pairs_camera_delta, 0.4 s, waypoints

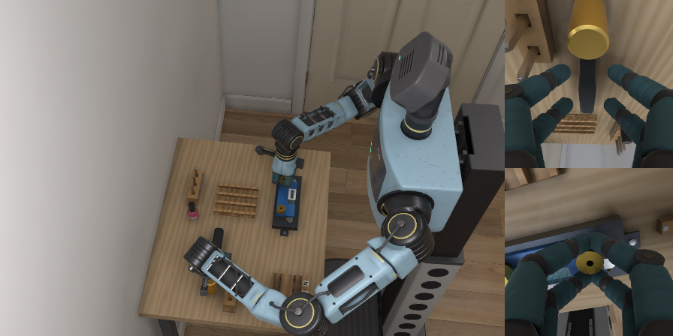R 95 36 1858, 0 57 82, 34 -77 53, 0, tips 19 -3 130, 19 6 131, -19 5 131, -19 -1 129. L -111 258 1680, 3 24 97, -100 -7 5, 32, tips 19 24 131, 19 -24 131, -19 -24 131, -19 24 131. Base. Camera 1606, 0 -57 -82

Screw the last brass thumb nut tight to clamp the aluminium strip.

R: position x=-1 y=-1 z=+0 rotation rx=+0.1 ry=-0.2 rz=-0.2 grip=+8 thumb thumb_x=-1 thumb_y=-12 thumb_z=+1 index index_x=+0 index_y=+8 index_z=+0 middle middle_x=+0 middle_y=+9 middle_z=+0 ring ring_x=+0 ring_y=-14 ring_z=+3 | L: position x=+0 y=+0 z=+0 grip=+1 thumb thumb_x=+0 thumb_y=+1 thumb_z=+0 index index_x=+0 index_y=+1 index_z=+0 middle middle_x=+0 middle_y=+0 middle_z=+0 ring ring_x=+0 ring_y=+1 ring_z=+0 | base forward=+0 left=+0 turn_left=+0.0
